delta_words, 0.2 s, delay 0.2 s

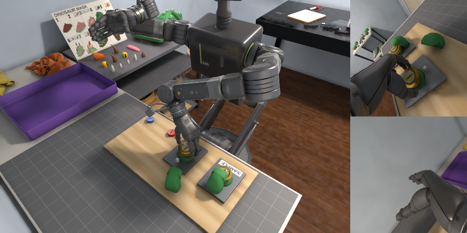R -221 299 760, -4 10 -99, -100 1 4, 96, tips 15 -12 123, 21 106 124, 4 106 125, -13 107 122, -28 104 102. L 25 677 580, 0 100 1, -63 -1 78, 66, tips 15 -6 124, 23 -87 126, 7 -88 125, -10 -40 66, -21 -39 60. Base. Camera 733, -1 67 75, 100 2 0

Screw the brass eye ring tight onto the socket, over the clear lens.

R right 0 L near 1 cw 1 close 18t500489500i500511500m500511500r500500500l500500500 B500500500
